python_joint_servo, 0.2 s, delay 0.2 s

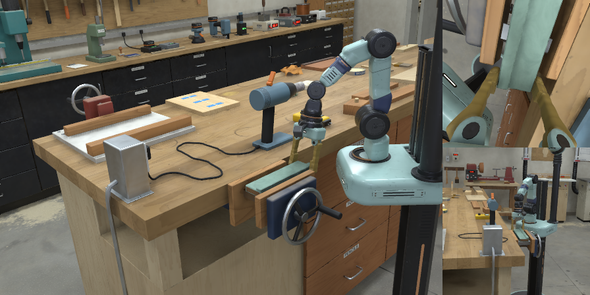R joints 1 -10 145 12 36 124, 257 24 894, 18 12 -98, 71 -70 4, 59. Torso joints 653. Camera 368 1187 1425, 10 -92 -37, -99 -8 -7
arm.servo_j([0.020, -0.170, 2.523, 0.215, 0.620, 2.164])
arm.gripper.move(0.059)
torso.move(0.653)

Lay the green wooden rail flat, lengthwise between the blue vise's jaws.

arm.servo_j([0.009, -0.166, 2.523, 0.200, 0.615, 2.186])
arm.gripper.move(0.079)
